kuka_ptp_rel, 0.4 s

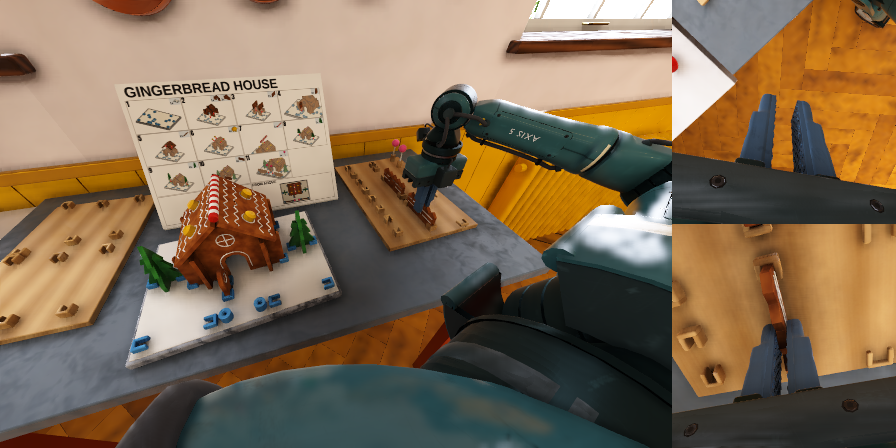R joints 108 91 -99 116 -86 98 39, 340 -430 43, 0 0 -100, -23 -97 0, 7. L joints 167 61 -134 93 123 -115 136, 348 390 291, 0 1 -100, -94 -35 0, 15. Torso joints 250. Base. Head -32 43. Camera 100 -44 363, 62 -39 -68, -53 -85 0

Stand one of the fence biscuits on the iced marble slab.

R: PTP_REL {A1 1.60, A2 -1.28, A3 2.80, A4 -0.41, A5 2.30, A6 3.85, A7 0.45}
R: GRIP(7.9)
